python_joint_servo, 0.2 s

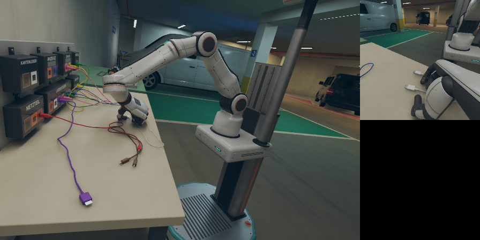R joints 3 41 87 -65 111 159, 547 -197 851, 3 -54 -84, -100 -5 -1, 22, tips 24 36 155, 24 97 157, 9 62 106, -14 57 92, -30 56 83. Torso joints 448. Base. Camera 821 722 1210, -50 -81 -31, -86 47 18
arm.servo_j([0.058, 0.713, 1.510, -1.143, 1.946, 2.770])
arm.gripper.move(0.022)
arm.move_thumb(0.024, 0.036, 0.155)
arm.move_index(0.024, 0.097, 0.157)
arm.move_middle(0.009, 0.062, 0.106)
arm.move_ring(-0.014, 0.057, 0.092)
arm.move_little(-0.030, 0.056, 0.083)
torso.move(0.448)
base.move(0.000, 0.000, 0.000)

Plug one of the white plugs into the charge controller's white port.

arm.servo_j([0.045, 0.690, 1.496, -1.164, 1.998, 2.735])
arm.gripper.move(0.005)
arm.move_thumb(0.025, 0.052, 0.151)
arm.move_index(0.026, 0.086, 0.153)
arm.move_middle(0.009, 0.061, 0.102)
arm.move_ring(-0.014, 0.057, 0.090)
arm.move_little(-0.030, 0.056, 0.081)
